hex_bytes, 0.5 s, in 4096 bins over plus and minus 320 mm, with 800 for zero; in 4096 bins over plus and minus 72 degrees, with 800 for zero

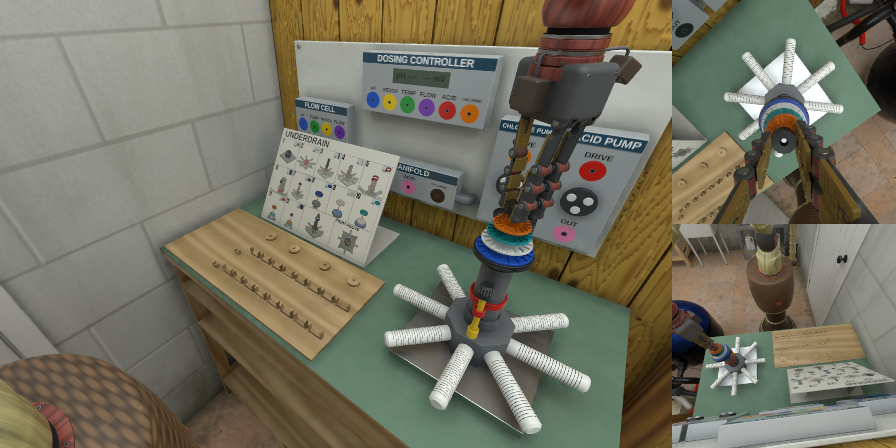R 252 233 392, -1 100 0, 25 0 -97, 28. Base. Camera 571, -2 56 83, 100 3 0

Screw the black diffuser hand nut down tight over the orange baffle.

7FB8038308037FE947DA7800800800
